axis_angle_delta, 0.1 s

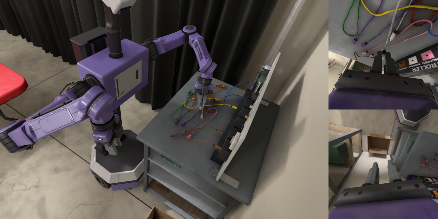R 382 -358 1073, 14 6 -99, -39 92 0, 27. L 474 201 907, 22 -37 -90, 85 52 -1, 12. Base. Camera 700 -607 1674, -34 61 -72, 82 56 8

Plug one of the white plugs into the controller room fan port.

right position: 0.0 0.0 0.0
left position: 0.0 0.0 0.2; gripper: 0.0
base: 0.0 0.0 0.0
